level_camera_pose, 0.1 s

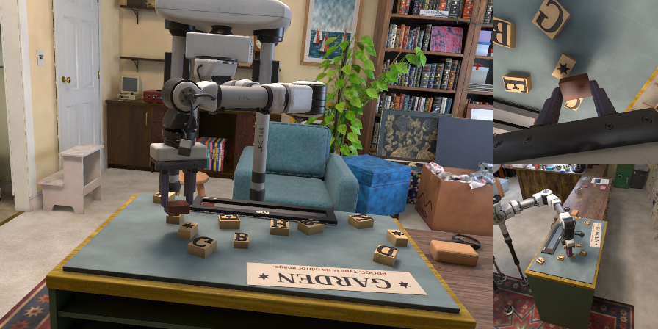R -127 299 820, 0 100 -1, -87 -1 -50, 45. Base. Camera 1137, 2 25 97, 100 -8 0
R468575455500600499413499450045 B500500500

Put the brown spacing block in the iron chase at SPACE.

R472575467499600500431499428041
